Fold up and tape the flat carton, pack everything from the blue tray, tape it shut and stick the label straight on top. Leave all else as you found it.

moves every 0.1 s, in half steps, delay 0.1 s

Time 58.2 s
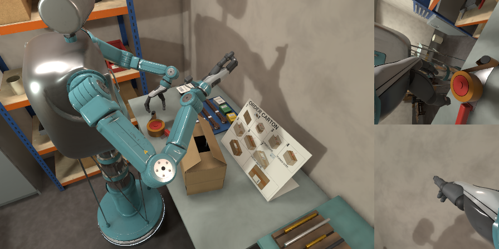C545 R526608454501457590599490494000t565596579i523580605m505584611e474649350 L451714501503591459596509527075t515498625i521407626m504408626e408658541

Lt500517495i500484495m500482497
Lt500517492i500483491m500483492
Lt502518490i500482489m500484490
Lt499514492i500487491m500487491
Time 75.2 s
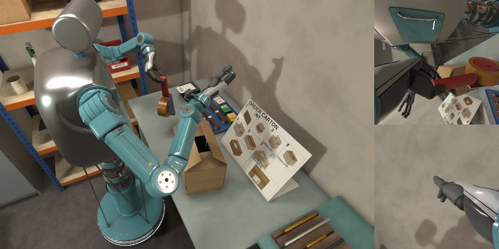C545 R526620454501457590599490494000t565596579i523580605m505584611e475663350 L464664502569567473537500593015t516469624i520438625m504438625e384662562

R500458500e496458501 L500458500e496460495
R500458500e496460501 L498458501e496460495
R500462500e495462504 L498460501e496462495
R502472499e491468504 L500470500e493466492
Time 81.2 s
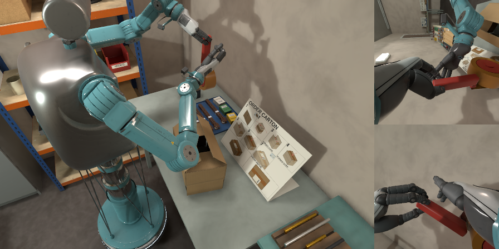C545 R518612482492453588600492505000t565596579i523580604m505584611e491659371 L515604479571566525463505593015t515469624i524439625m505437626e429613525

R483510545t498500500i500494496m500493495
R485508540t497501500i500494497m500494497
R488506530t496502500i500494496m500493496
R491504516t502499500i500497500m500498500
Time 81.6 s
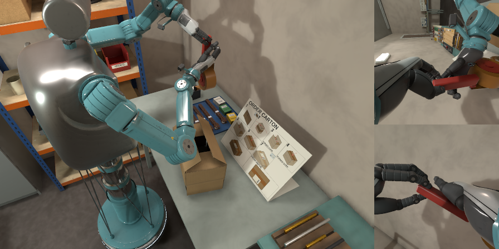C545 R514614491492453588600492505000t562597579i523571599m505573605e489661381 L515604479571566525463505593015t515469624i524439625m505437626e429613525

Ri500500501m500500501
Lt504464482m500517491
Ri499494495m500493494
Ri499491491m500489490
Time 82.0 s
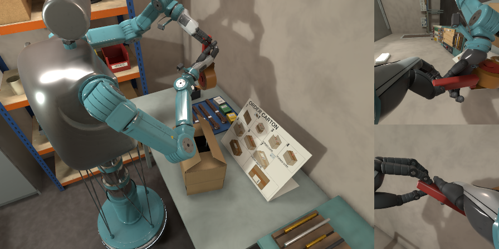C545 R514615493492453588600493505000t565596579i523569599m505572605e488662383 L515604479571566525463505593016t515469624i524439625m505437625e429613525

Ri500491491m500490490
Ri500492490m500491489
Ri501500500m500493489
Ri500502503m501493489
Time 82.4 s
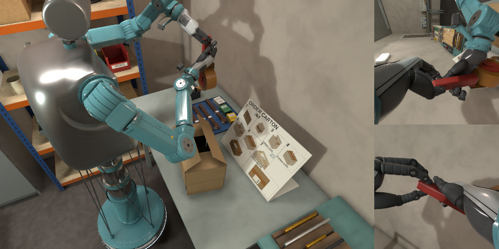C545 R514615493492453588600493505000t565595579i522558588m504558591e488662383 L515604479571566525463505593015t516469624i524439625m505438625e429613525

Rm500493488
Rm500494488
Rt499500500i500499498m500500499
Rt498501500i500498497m500500499
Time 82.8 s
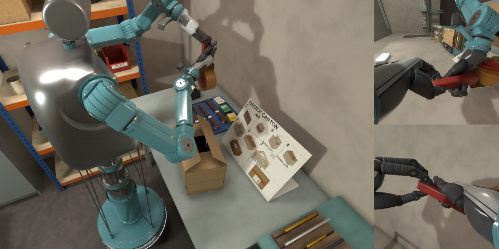C545 R514615493492453588600493505000t565595579i522561592m505550577e488662383 L515604479571566525463505593016t516469624i524439625m505438625e429613525

Rt496502500i500497497m500500498
Rt495503499i500497496m500499497 Lt504463482i496523489m500516492
Rt494503499i500497495m500499496
Ri500497495
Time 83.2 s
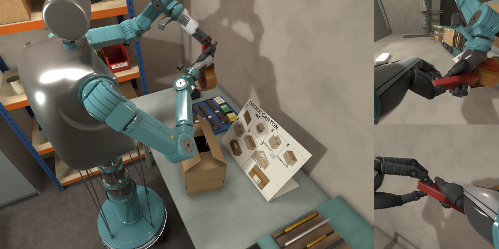C545 R514615493492453588600493505000t560598579i522558587m505550577e488662383 L515604479571566525463505593015t517469624i527440625m505438625e429613525

Ri500497495m500499496
Rt500500501i500497495m500499496 Li491523489
Rt503498501i500497494m500500495
Rt506497501i500497495m500499494
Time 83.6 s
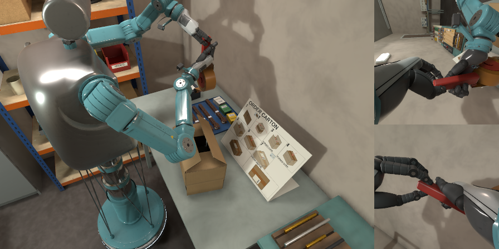C545 R514615493492453588600493505000t559599579i522554584m505549574e488662383 L515604479571566525463505593016t517470624i523440625m505438625e429613525

R499500498i500497495 Li499522490
Ri500497495m500500494
Ri500497494m500500494 L501498502t501480493i499511496m500508497
Lt498500500i494501499m499500500
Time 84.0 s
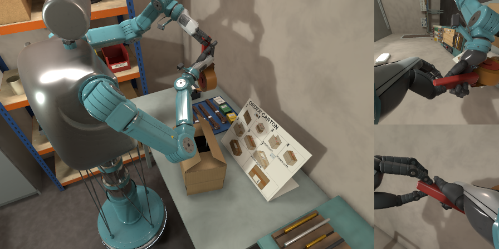C545 R514615493492453588600493505000t564596579i522552582m505547572e489662383 L515604479571566525463505593016t519470624i526440625m505438625e429613525

Ri500498494m500500494 Lt498501500i495499500m500499500
Ri500498494m500500494 Lt498502500i498499500m500499500
Ri500498494 Lt499502500i499499500m500498500
Ri500498494m500500494 Lt499502500i499498500
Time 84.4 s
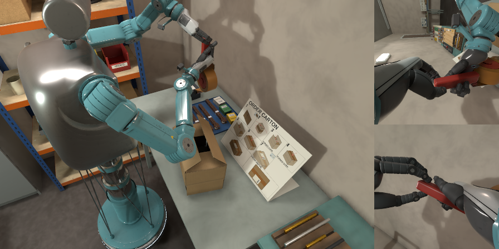C545 R514615493492453588600493505000t564596579i522550581m505546571e489662383 L516604479571566525463505593021t518472624i521436625m505436625e429613525

Ri500498494 Lt499508500i499492500m500492500
Ri500498494m500500494 Lt498511500i500485500m500487500
Ri500498494 Li501488500m500490500
Rm500500494 Lt499505500i501496500m500496500
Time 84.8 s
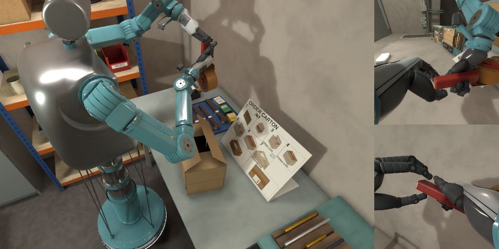C545 R514615492492452587600493505000t565596579i522549580m505545571e488662383 L516604479571566525463505593040t516480625i520425625m504425626e429613525

Ri500498494 Lt499501500i501501500
Rm500500493
L492494497
Ri500498494 L482482492
L469476492
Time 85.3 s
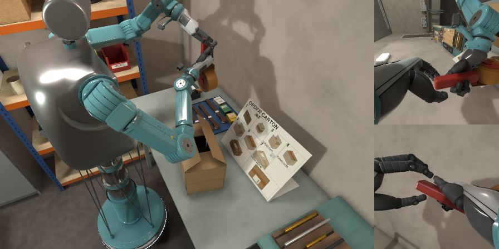C545 R514615492492452587600493505000t565596579i522547579m505544570e488662383 L515604479571566525463505593044t515483625i521423625m504424626e429613525

L460478496
Ri500498494 L455480500
L453482501
Ri500498493 L463486499e486484518
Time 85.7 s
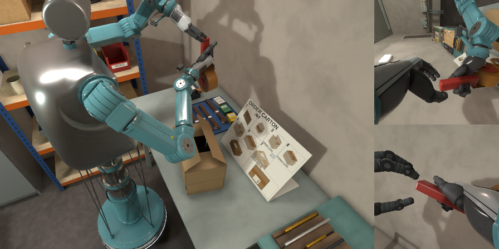C545 R514615492492452587600493505000t565596579i522546579m504544570e488662383 L507599478571566525463505593044t515483625i521424625m504424626e427611528

Rm501501493 Le490486512
L496500500
hold
L500500500
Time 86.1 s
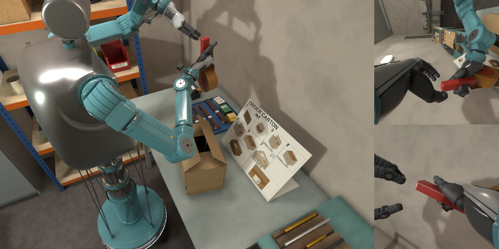C545 R514615492492452587600493505000t565596579i522545578m505544570e488662383 L503598478571566525463505593044t515483625i521424625m504424626e425609530

Rt499500501
hold
hold
L497498499
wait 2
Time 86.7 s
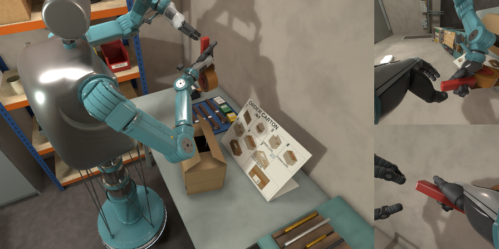C545 R514615492492452587600493505000t566596579i522545578m505543570e488662383 L503598478571566525463505593044t515483625i521424625m504424626e425609530

hold
R511508466500504500500 L502516489489492511500t500505500i500495500m500495500
R523516431503508501500 L503534480479486523500t500511500i500489500m500489500
R530520405504510499500 L504542471472482528500t500515500i500486500m500485500
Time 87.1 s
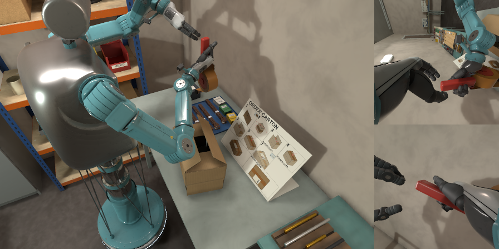C545 R514615490493452587600493504000t566596579i522545578m505543570e488662381 L502599478569569524461507592046t515484625i521423625m504423626e425610530

R529518397504510499500 L503542469472480528500
R527520396503512497500e488488406 L502546471472478528500
R527520398503512497500 L500546472473478525500
R527520398500512496500 L504548471473476525500i500499500
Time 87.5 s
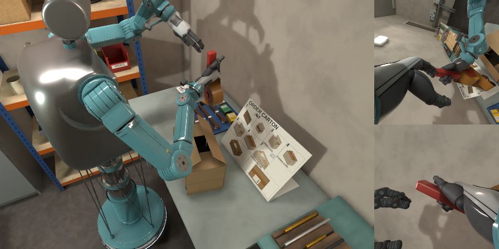C545 R521620469500449586600492496000t566596579i522545578m505543570e484662362 L503608471550585517446515583074t515498625i521409626m504408626e429613525

R529520395500512496500 L503550469474474523500
R529522395500512496500 L503554469474474521500
R527522396500510496500 L503554469474472521500
R527522396502510493500e491436424 L505556468471472520500
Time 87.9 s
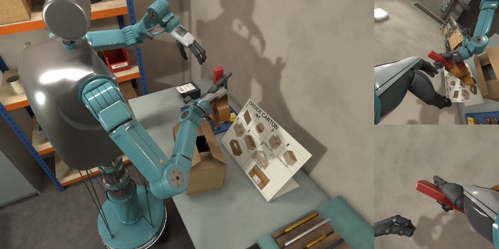C545 R527625447505448585599490487000t566596579i522545578m505543570e480655344 L503620464532594507429519568075t515499625i521408626m504408626e431620521

R527524396501510491500 L505560468473472519500
R527526396499508492500 L505564468472472517500
R524526395498506490500 L505564468471470515500
R522528395498506488500 L504566471471470513500e488542492
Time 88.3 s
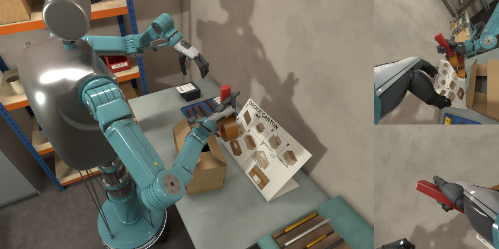C545 R532630425508447585597485481000t566596579i522545578m505543570e478642329 L503632457519598492414520547075t515499625i521408626m504408626e431629516

R520532396498506488500 L504568471472470511500e484540497
R517536397498504490500 L502572471469472509500e479552489
R512540397502502493500 L502574471467472508500
R503548401506500500500 L501574474466474506500
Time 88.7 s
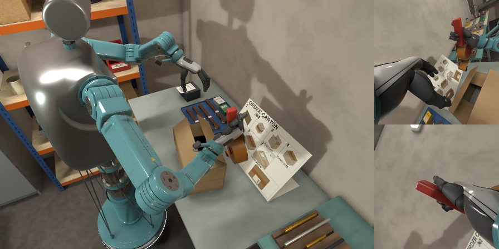C545 R536637404507448585595478479000t566596579i522545578m505543570e478630323 L504647450514596474405520523075t515499625i521408626m504408626e428639514

R492556405514498508500 L502576476465476505500
R481564411518498514500 L500576477463478503500
R474570416522498519500 L500576477461480504500
R468572420526498522500 L500576478461482504500
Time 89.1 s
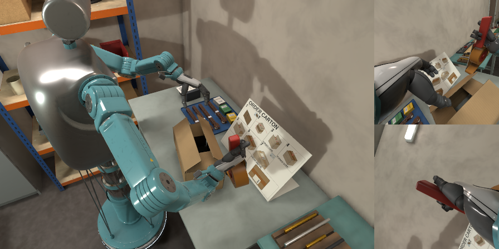C545 R535648384508441581596484479000t566596579i522545578m505543570e475630321 L505662444516587453402519501075t515499625i521408626m504408626e420655508

R463572426526496524500 L500572478461484504500
R465562436523498521500i501499493 L499566481463486503500
R470550449517498517500 L498556484469486503500
R479532467511500513500 L498538490480490503500
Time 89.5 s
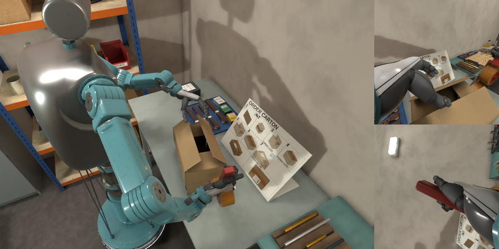C545 R529662368517430569598504480000t566596579i522545578m505543569e468637320 L505677438520571433402513484075t515499625i521408626m504408626e410667501

R487516483507500506500i500499494m500501494 L500522494488496502500
R495506493i500499495 L501510497494498500500
hold
hold
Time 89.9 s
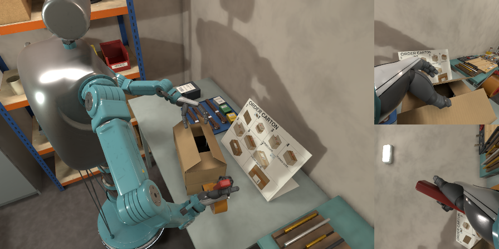C545 R526667363521427565598510481000t566596579i522545578m505543569e466640320 L505682437522564426403510479075t515499625i521408626m504408626e406670498

hold
hold
hold
R499496503
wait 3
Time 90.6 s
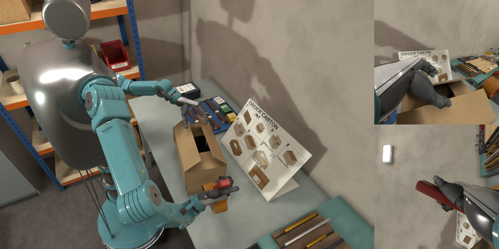C545 R526667363520427565598510481000t566596579i522545578m505543569e466640320 L505682436523564426403510478075t515499625i521408626m504408626e406670497

R500498500499500503500 L496536501
R499496503500502504500 L494570502
R499496515e511492500 L494586502
R502498527e508502503 L499576503502500499500
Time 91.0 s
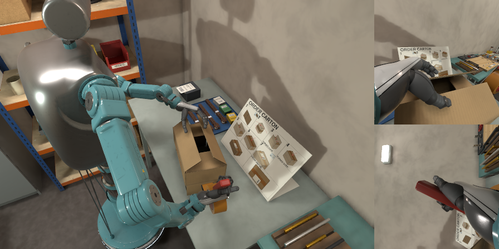C545 R526667363522427565597512480000t566596579i522545578m505543569e466639320 L504691437523564426403510478076t515499625i521408626m505407626e404671497

R500498534503500501500 L499570503m499501500
R498498533503502503500 L496560501t498497500i500501500
R497496531508506510500i500499496m500501497 L496544501t497493500i500504500m498503500
R499492526512508515500 Lt497492500i500506500m498503500
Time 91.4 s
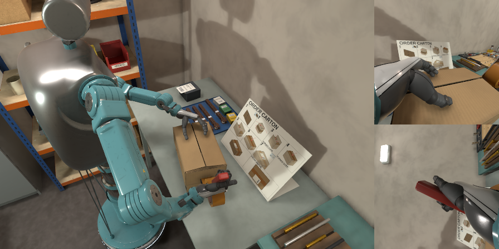C545 R525666370524426563597514479000t566596579i522544578m505543569e466641321 L505702437524563426403511479073t519497625i521409626m506407625e403672496

R500482522m501501497 Li500504500
R500468517i501499495m501501496 Lt496497500i500501500
R499456513505500502500i501499494 Lt496500500i500498500m498502500
R499452513 Lt496501500i500497500
